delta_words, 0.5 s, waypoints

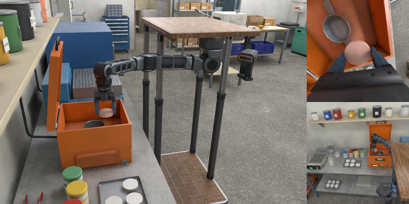R -234 600 1202, 1 100 0, 100 -1 6, 74. Camera 883, 1 41 91, 100 -2 0

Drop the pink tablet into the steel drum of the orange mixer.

R left 77 down 46 away 55 ccw 4 close 6
